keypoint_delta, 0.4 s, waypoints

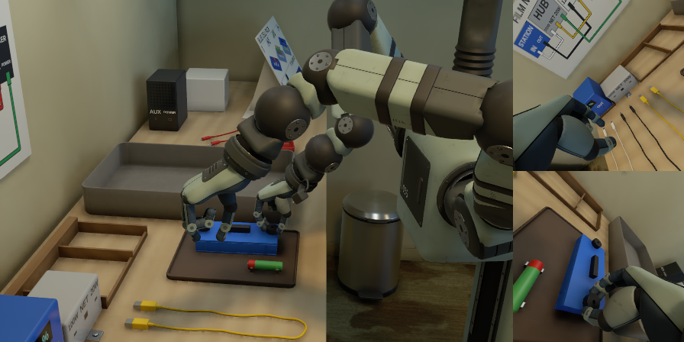R 38 581 1043, 1 100 1, -85 0 53, 19, tips 13 24 104, 19 55 105, 5 56 104, -8 34 50. L -62 409 714, 0 100 0, 100 0 5, 11, tips 13 -23 104, 13 -56 105, 5 -37 62, -8 -34 56. Base. Camera 630, 0 40 92, 100 -1 0

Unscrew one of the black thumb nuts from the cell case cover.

R499500502492500527512500473t499512497i499494499m500495498r500500498 L500500502504499499495499499t500500500i500499501m500500500r501500500 B500500500
